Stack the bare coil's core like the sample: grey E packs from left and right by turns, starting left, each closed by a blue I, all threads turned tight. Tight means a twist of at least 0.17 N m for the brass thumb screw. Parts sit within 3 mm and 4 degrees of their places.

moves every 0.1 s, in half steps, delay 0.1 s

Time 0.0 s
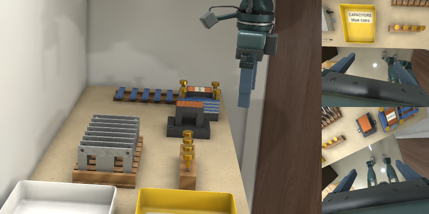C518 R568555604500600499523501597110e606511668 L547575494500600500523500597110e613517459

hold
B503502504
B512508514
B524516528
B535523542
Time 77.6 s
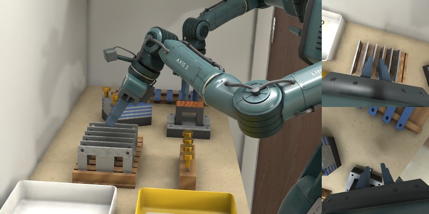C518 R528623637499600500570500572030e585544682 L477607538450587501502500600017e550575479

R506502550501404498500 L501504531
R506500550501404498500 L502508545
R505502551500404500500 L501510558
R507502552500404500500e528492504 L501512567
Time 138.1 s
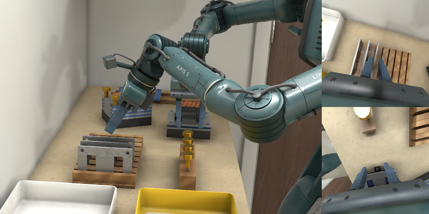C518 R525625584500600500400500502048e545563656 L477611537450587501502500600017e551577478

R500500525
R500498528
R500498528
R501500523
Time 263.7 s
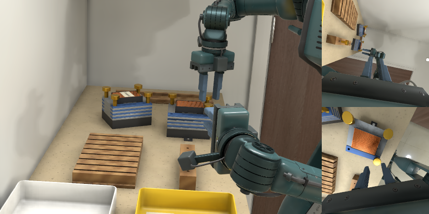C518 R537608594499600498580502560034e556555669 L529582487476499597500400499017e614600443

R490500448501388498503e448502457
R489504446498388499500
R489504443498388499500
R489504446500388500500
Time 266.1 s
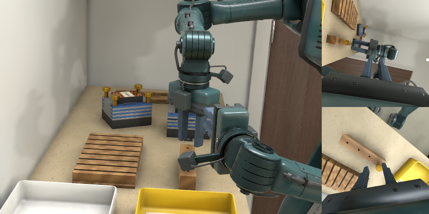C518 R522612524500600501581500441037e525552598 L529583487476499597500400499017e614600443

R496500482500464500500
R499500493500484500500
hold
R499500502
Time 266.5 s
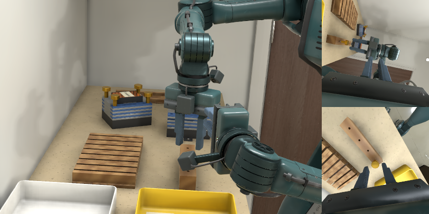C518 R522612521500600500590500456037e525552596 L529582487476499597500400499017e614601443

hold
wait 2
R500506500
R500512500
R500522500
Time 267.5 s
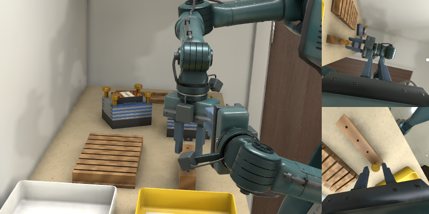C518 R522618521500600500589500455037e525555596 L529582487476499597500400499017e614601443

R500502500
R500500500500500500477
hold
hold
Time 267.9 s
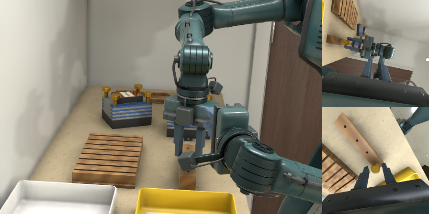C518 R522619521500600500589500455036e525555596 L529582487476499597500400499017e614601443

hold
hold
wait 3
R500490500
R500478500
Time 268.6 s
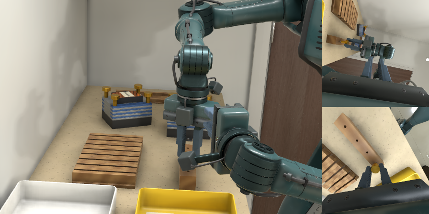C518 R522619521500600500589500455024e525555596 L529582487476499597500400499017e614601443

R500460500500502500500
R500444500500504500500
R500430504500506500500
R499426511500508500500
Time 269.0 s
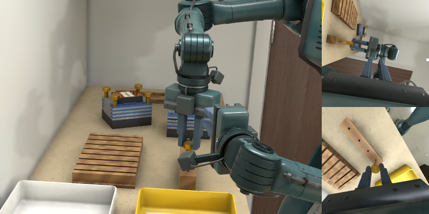C518 R522609521500600500589500454024e524550597 L529582487476499597500400499017e614601443

R496436532500508500500
R493454558500506500500
R489476588501506498500e497482586
R487492608501506498500
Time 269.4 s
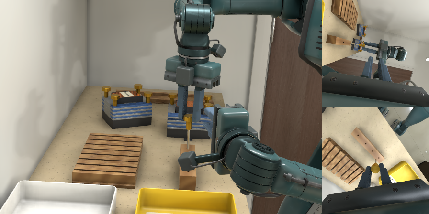C518 R521597528500600500586500449024e524545603 L529583487476499597500400499017e614601443

R489502618500508500500
R487506624500508500500
R486506623501506498500
R486506623501506498500e544498610
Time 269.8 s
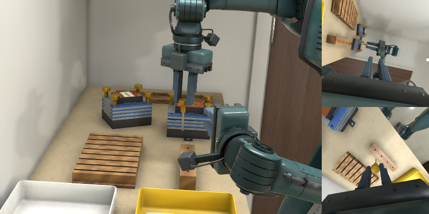C518 R518597553499600499583500445024e526545628 L529582487476499597500400499017e614601442

R486506623503508499500e552492607
R487506621502508501500
R488508615500506500500
R488510603500506500500
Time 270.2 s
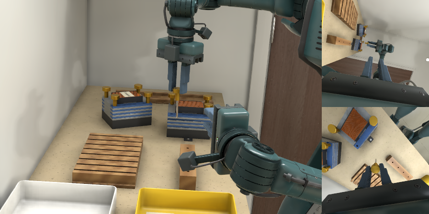C518 R515598579500600500580500440024e538545651 L529583487476499597500400499017e614601443

R490512579501506498500
R494512552503506499500
R497510526502504501500
R500506509
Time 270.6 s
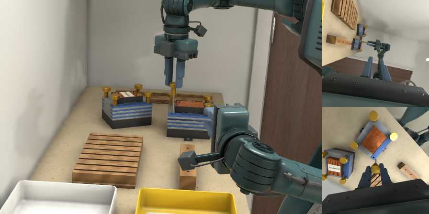C518 R513601598500600500577500437024e549546664 L529582487476499597500400499017e614601442

hold
R500502500
hold
R500500500
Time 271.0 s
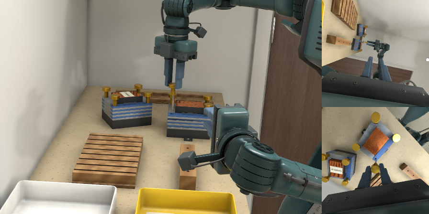C518 R513602598500600500577500436024e549546664 L529582487476499597500400499017e614601442

hold
R500502500
R500504500501500503500
R500508500502500505500
R500512500
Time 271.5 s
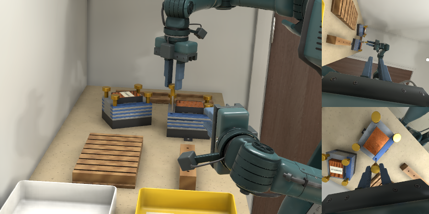C518 R513602598499600501577501437024e549546664 L529582487476499597500400499017e614601442

R500514500501500503500
R500516500
R500520500
R500522500
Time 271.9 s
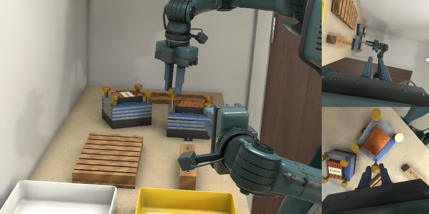C518 R513605598497600501577503437024e549547664 L529582487476499597500400499017e614601442

R500518500
R500512500
hold
hold
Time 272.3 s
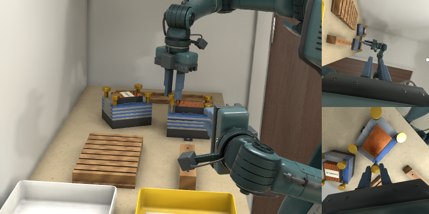C518 R513609598497600501577503437024e549548664 L529582487476499597500400499017e614601442

hold
R500504500
R500510500
R500516500
R500520500
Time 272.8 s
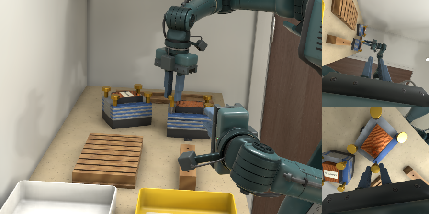C518 R513610598497600501577503437024e549549664 L529582487476499597500400499017e614601442

R500520500
R500518500
R499514502e500500500
R499510502e498494499
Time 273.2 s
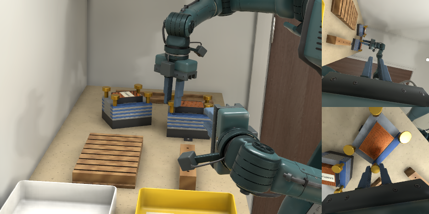C518 R513614598497600501577503437024e549550664 L529582487476499597500400499017e614601442

Re500500500
hold
hold
hold
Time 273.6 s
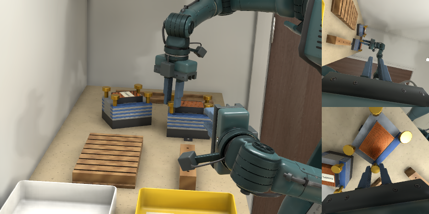C518 R513614598497600501577503437024e549550664 L529583487476499597500400499017e614600443

R502508501502550501500
R502508501501600498500
R502508501501618498500e492504491
R502508501501620498500
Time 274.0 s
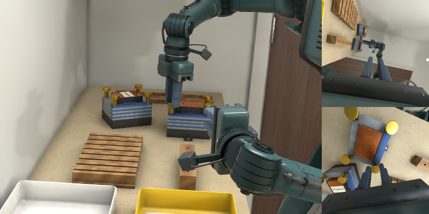C518 R513615598498600502541503409024e549551663 L529583487476499597500400499017e614600443

R502508501500622500500
R502506501501622498500
R501508498501622498500
R501508498501620498500e496504495
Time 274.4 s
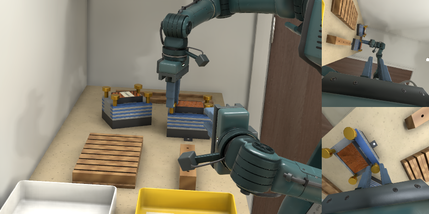C518 R513615598500600503455503411024e548552662 L529582487476499597500400499017e614600443

R501508498501622498500e498502499
R501506498501622498500e500504500
R500506500501622498500
R500506500500622500500
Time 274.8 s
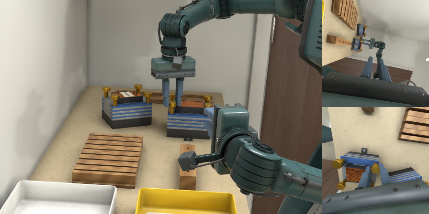C518 R513615598503600502401503489024e548553662 L529582487476499597500400499017e614600443

R500506500498622499500
R500506500498622499500
R498506499498622499500e505504503
R498506499499620497500
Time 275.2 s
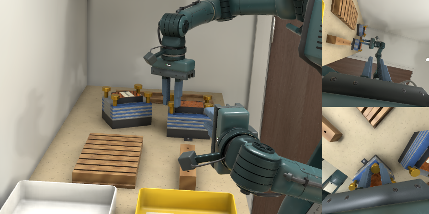C518 R513615598503600499422503562024e549555663 L529582487476499597500400499017e614600443

R498506499498620499500
R500506500500622500500
R500506500500622500500e506502506
R499506502498620499500
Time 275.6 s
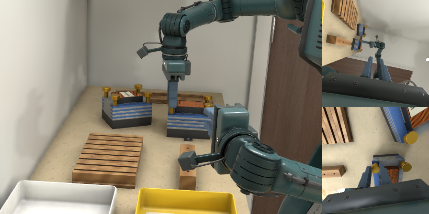C518 R513615598501600497499503600024e550555664 L529582487476499597500400499017e614600443

R499506502498622499500
R499506502500622500500
R499506502500622500500
R499506502500622500500e502504501
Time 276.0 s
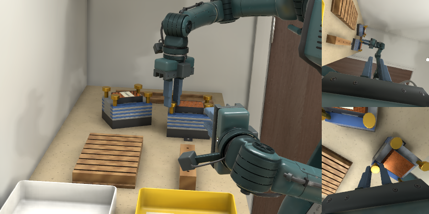C518 R513615598498600497577503564024e551556664 L529582487476499597500400499017e614600443

R499506502500620500500
R499506502500612500500
R499506502500574500500
R499506502500530500500
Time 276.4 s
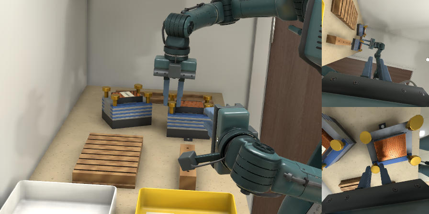C518 R513615598497600499599503487024e551558664 L529582487476499597500400499017e614600443

hold
hold
R500506500500452500510
R500504500501402498507e497490501
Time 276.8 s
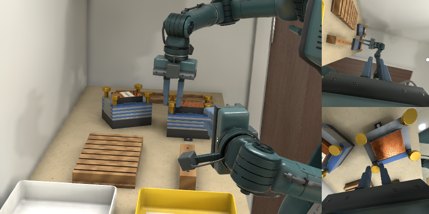C518 R513615598497600499599503486024e551558664 L529582487476499597500400499017e614600443

R500500500501380498500
R500494500503380499500
R500496500503378499500
R500498500503378499500
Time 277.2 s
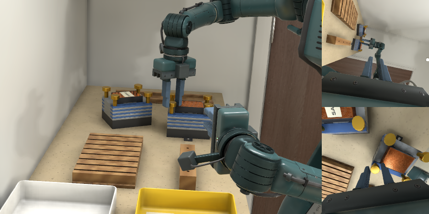C518 R513615598499600499575501566031e551556664 L529582487476499597500400499017e614601443

R500498500503380499500e495492497
R501498498502380501500
R501500498500380500500
R500502500500380500500e499490502
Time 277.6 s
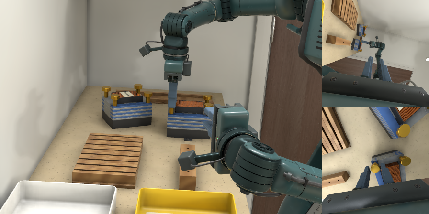C518 R513614598500600500496500600031e550555664 L529582487476499597500400499017e614600443

R497500501500378500500
R500498500500380500500
R500500500500380500500
R500500500500380500500
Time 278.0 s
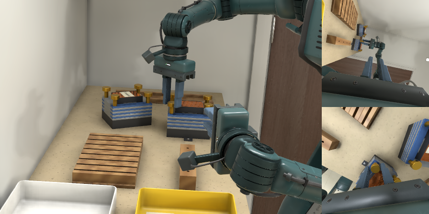C518 R513614598500600500419500559031e550554664 L529582487476499597500400499017e614600443

R500500500500380500500
R500500500500380500500e499492502
R500500500500380500500
R500500500500382500500
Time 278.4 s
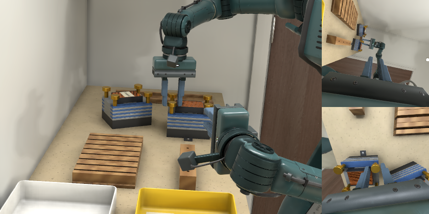C518 R513615598500600500403500475031e549553663 L529583487476499597500400499017e614600443

R500500500500378500500e497490498
R500500500499380502500
R500500500499380502500
R500502500500378500500
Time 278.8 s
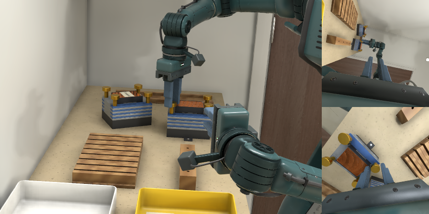C518 R513614598500600500459500409031e549551663 L529582487476499597500400499017e614600443

R500500500500380500500
R500500500500380500500
R500500500500380500500e497490498
R500500500500396500485
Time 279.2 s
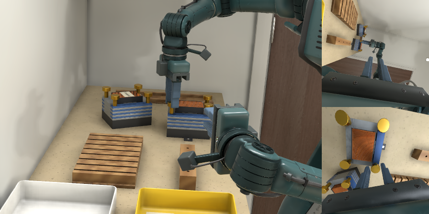C518 R513615598500600500545500411031e549551663 L529582487476499597500400499017e614600443

R500500500500478500500
R500500500500568500500
R500500500500610500500
R500500500500618500500
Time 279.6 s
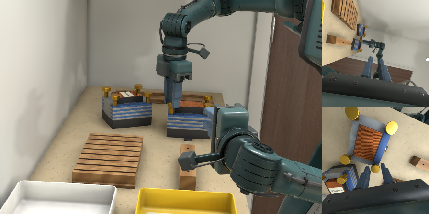C518 R513614598500600500542500409031e549551663 L529582487476499597500400499017e614600443

R500500500500622500500e500500500
R500500500500620500500
R500500500500622500500
R500500500500620500500
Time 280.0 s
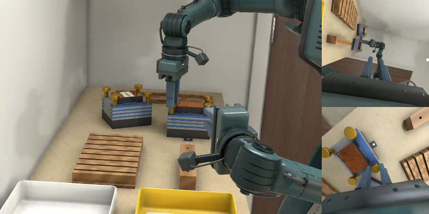C518 R513615598500600500456500410024e549551663 L529583487476499597500400499017e614601443

R500500500500620500500
R500500500500622500500e500500500
R500500500501620498500
R500500500501622498500
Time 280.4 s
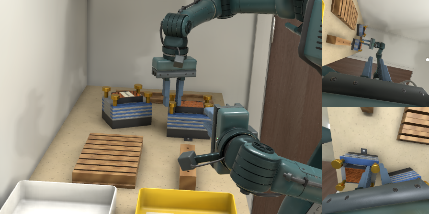C518 R513615598500600500402500478024e549553664 L529582487476499597500400499017e614601443

R500500500500620500500
R502500501500620500500
R502500501500620500500e499502497
R502500501500620500500
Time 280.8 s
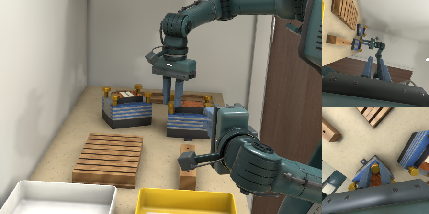C518 R513615598500600500421500562024e550554663 L529583487476499597500400499017e614601443

R502500501500622500500
R502500501500622500500
R502500501500620500500e502504501
R500500500500620500500
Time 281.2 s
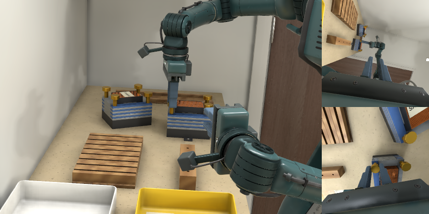C518 R513615598500600500499500600024e550555663 L529583487476499597500400499017e614600443

R500500500498620499500
R502500501498620499500e502502501
R502500501500622500500
R500500500500622500500
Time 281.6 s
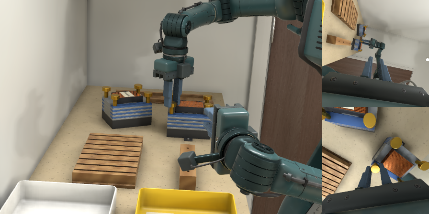C518 R513615598500600500577500564024e550556663 L529583487476499597500400499017e614601443

R500500500500620500500
R500500500500614500500
R500500500500572500500e500498500
hold
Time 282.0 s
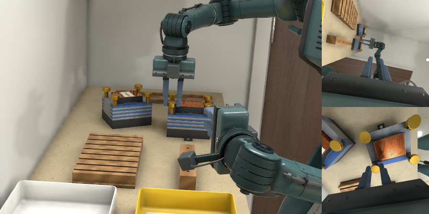C518 R513615598500600500599500486024e550558663 L529582487476499597500400499017e614601443

hold
hold
R500500500500452500510
R500500500500402500507
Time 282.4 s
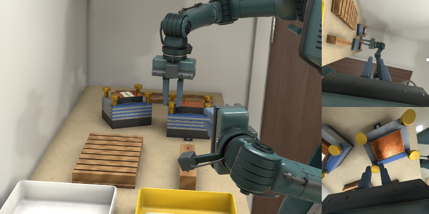C518 R513615598500600500599500486024e550557663 L529583487476499597500400499017e614600443

R500500500500380500500
R500500500500378500500
R500500500500378500500e497488501
R502500501500380500500
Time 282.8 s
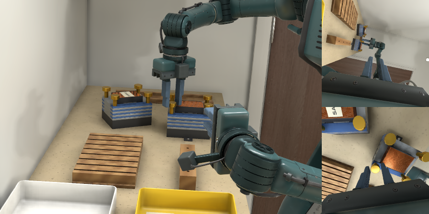C518 R513615598500600500575500566031e550557663 L529583487476499597500400499017e614600443

R502500501500378500500
R500500500500380500500
R498500499500380500500
R500500500500380500500
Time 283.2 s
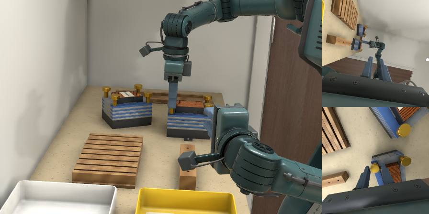C518 R513615598500600500496500600031e550555664 L529582487476499597500400499017e614601443

R500500500500380500500e497490498
R500500500500380500500
R500500500500378500500
R500500500500380500500
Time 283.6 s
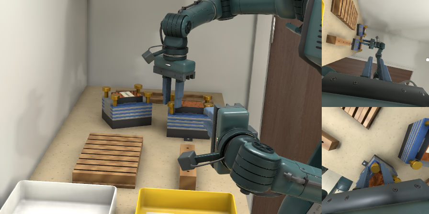C518 R513615598500600500420500560031e550554664 L529582487476499597500400499017e614600443

R500500500500380500500
R500500500500380500500e497492498
R500500500500378500500
R500500500499380502500
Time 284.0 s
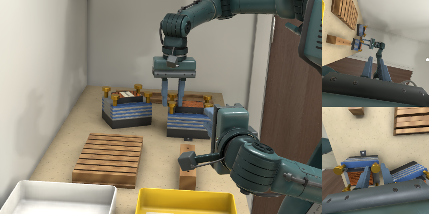C518 R513615598501600500407501464031e549553663 L529583487476499597500400499017e614600443

R500500500499380502500
R500500500500378500500e497492498
R500500500500378500500
R500500500500378500500
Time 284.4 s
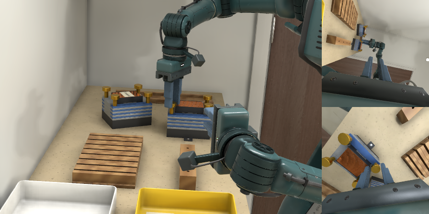C518 R513615598500600500469500405031e549551663 L529583487476499597500400499017e614600443

R500500500500380500500
R500500500499380502500e498490499
R500500500499380502500
R500500500500394500485
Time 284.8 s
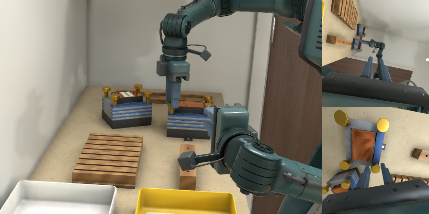C518 R513615598500600500554500416031e549550664 L529582487476499597500400499017e614600443

R500500500500478500500
R500500500500568500500
R500500500500612500500
R500500500500620500500e500500500
